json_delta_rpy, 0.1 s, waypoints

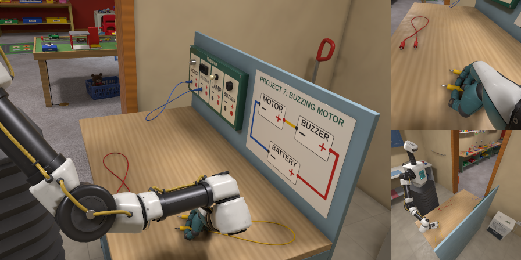R 402 -319 817, -33 37 -87, 74 67 0, 1, tips 18 35 106, 18 59 108, 7 44 74, -10 40 66, -22 39 60. Base. Camera -46 -800 1464, 62 64 -45, 74 -67 5

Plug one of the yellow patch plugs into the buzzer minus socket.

{"arm": {"position": {"x": -0.6, "y": 0.0, "z": -1.2}, "rotation": {"roll": 0.3, "pitch": 0.3, "yaw": 0.5}, "grip": 0.00, "thumb": {"thumb_x": 0.0, "thumb_y": 6.7, "thumb_z": -3.0}, "index": {"index_x": 1.1, "index_y": -8.2, "index_z": -4.0}, "middle": {"middle_x": 0.0, "middle_y": 0.0, "middle_z": -2.5}, "ring": {"ring_x": 0.0, "ring_y": 0.0, "ring_z": -2.5}, "little": {"little_x": 1.0, "little_y": 1.0, "little_z": -2.0}}, "base": {"forward": -0.3, "left": -0.4, "turn_left": 0.0}}
